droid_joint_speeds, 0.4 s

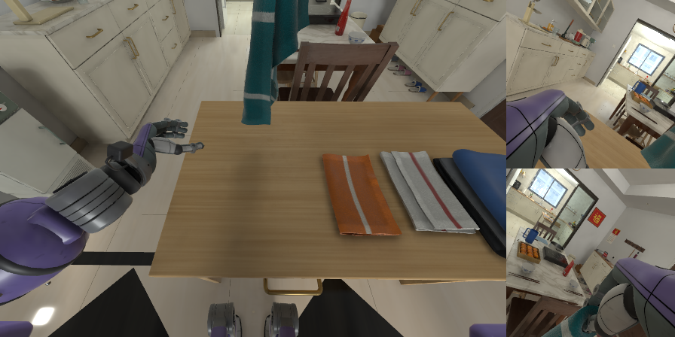R joints 157 10 -83 74 55 -109 77, 603 -48 1271, 37 -21 -90, 79 -45 43, 0, tips 11 39 125, 22 52 126, 5 53 126, -13 47 122. L joints 36 58 -26 144 -2 -57 130, 488 150 919, 58 -69 -44, -78 -63 -5, 61, tips 15 -8 124, 21 -85 125, 4 -85 125, -13 -85 122. Torso joints 344. Base. Head 0 54. Camera 182 0 1213, 58 0 -81, 0 -100 0

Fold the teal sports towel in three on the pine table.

[0.01, -0.05, 0.00, -0.10, 0.01, -0.06, 0.01, 1.00, 0.000, 0.000, 0.000, 0.000, 0.000, 0.000, 0.000, 0.000, 0.000, 0.000, 0.000, 0.000, 0.00, -0.08, 0.00, 0.01, 0.00, -0.10, 0.04, 0.36, 0.000, 0.000, 0.000, 0.000, 0.000, 0.000, 0.000, 0.000, 0.000, 0.000, 0.000, 0.000, 0.000, 0.000, 0.000, 0.000, 0.00, 0.00]
